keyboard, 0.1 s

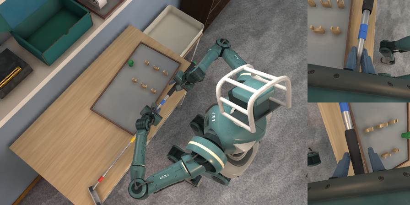R 176 1268 611, -43 90 10, -75 -41 51, 43. L 81 1314 490, 38 66 65, 79 14 -60, 12. Base. Camera 1420, 4 93 37, 100 -5 0

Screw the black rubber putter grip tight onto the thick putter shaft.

R> d6 r8 w3 z3 L> x12
